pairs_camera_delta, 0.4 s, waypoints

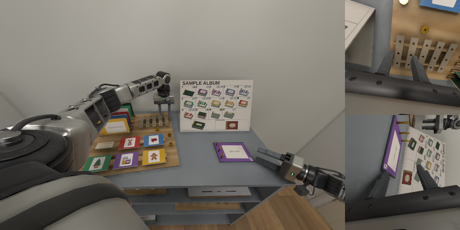R 390 179 512, -68 -24 69, -31 -76 -57, 62. L -47 -15 696, 0 80 60, -100 4 -5, 40. Base. Camera 504, 0 -80 -60

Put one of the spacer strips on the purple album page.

R: position x=+8 y=+10 z=-30 rotation rx=+0.1 ry=-0.1 rz=+0.0 | L: position x=+14 y=-1 z=+14 rotation rx=+0.4 ry=-3.4 rz=-2.2 | base forward=+0 left=+0 turn_left=+0.0
